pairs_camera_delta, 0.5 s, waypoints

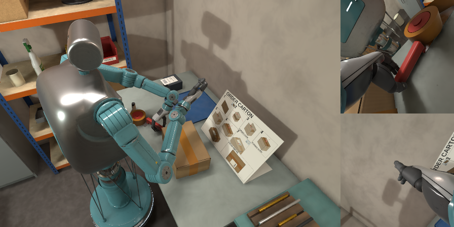R 114 -180 1090, -12 -94 31, 99 -13 -2, 0, tips 64 95 80, 23 80 104, 5 84 111. L -64 85 1320, 9 79 60, 87 -36 34, 38, tips 16 -20 124, 20 -73 125, 4 -73 125. Base. Camera 1795, -2 -72 -70

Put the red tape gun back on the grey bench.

R: position x=+0 y=+0 z=+0 thumb thumb_x=+0 thumb_y=+0 thumb_z=-1 index index_x=+0 index_y=-1 index_z=-1 middle middle_x=+0 middle_y=+0 middle_z=+0 | L: position x=-21 y=-46 z=-28 rotation rx=-0.3 ry=-0.2 rz=+0.2 grip=+24 thumb thumb_x=-1 thumb_y=+14 thumb_z=+0 index index_x=+1 index_y=-15 index_z=+0 middle middle_x=+0 middle_y=-15 middle_z=+0 | base forward=+0 left=+0 turn_left=+0.0
